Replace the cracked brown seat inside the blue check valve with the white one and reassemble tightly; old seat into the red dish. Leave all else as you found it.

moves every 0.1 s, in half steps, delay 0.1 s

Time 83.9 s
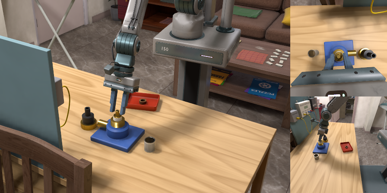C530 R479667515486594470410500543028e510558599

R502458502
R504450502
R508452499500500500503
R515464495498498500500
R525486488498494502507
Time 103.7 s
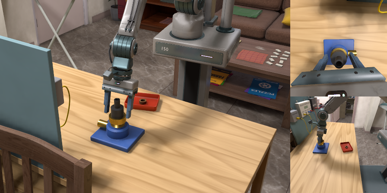C530 R480669515491598481407498536070e507565597

R502512502523492490500
R504508502517494494500
R502502502509496495500
hold
hold
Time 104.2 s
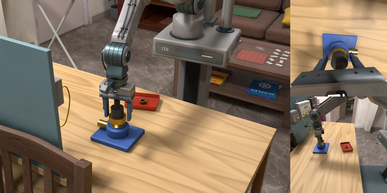C530 R480672515500600500404500529070e505576592

hold
R500500500500500502460
R500502500500500502460
R502500498500500500460
R502500498500500500490
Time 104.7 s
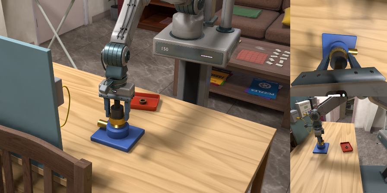C530 R479672516500600500404500529057e505576592

R502500498500500500490
R502500498500500500490
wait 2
R502500500500514500500
R500500500500532500500
R500500500500552500500
R502502498500568500500
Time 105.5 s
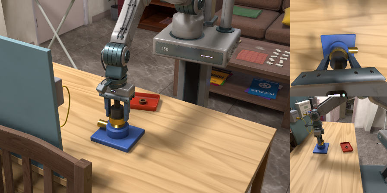C530 R479672516500600500410500544058e505576591

R502502498500582500500
R502502498500592500500
R500502498500598502500
R500502500500598502500
R500500500500598500500e515498491
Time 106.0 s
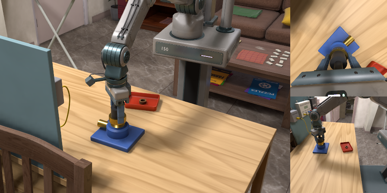C530 R479672516500600500470500596058e510575589

R500500500500598500500
R500500498500598500500
R500500498500600502500
R500500498500600502500
R500500498500598502500
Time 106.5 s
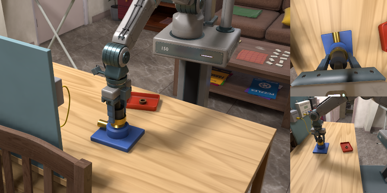C530 R479673516500600500558500581058e516575586

R500500498500598500500
R500500498498596502500
R498500498498586502500
R498500500500572502500
R498500500500554502500
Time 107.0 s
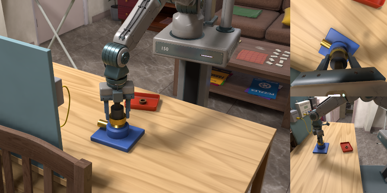C530 R480673516500600500600499510058e521576583

R498500498500536502500
R498500498500518502500
hold
hold
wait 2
R498500498500500502512
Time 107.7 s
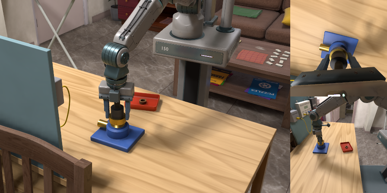C530 R480673516501600500599499487058e523577582

R498500498500496502500
R498500500500482502500
R500500502500466500500
R500500502500446500500
R500500500500428500500
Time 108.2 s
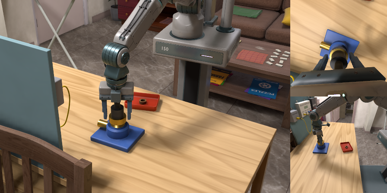C530 R479673516500600500600500504070e522577583

R500500500500412500500e475494512
R500500500500400500500
R498500502500396500500
R500500500500394498500
R500500500500394498500
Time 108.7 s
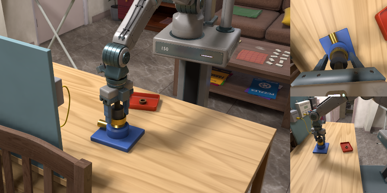C530 R479673516500600500561501579070e517575585

R498500502500394500500
R500500500500394500500
R502500500502394500500
R500502500502394500500
R500500500500394498500
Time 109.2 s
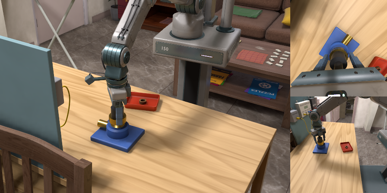C530 R479673516500600500467500594070e511575588

R500500500500396498500
R500500500500396500500
R500500500500394500500
R500500500500394498500
R500500500500394498500e473512513
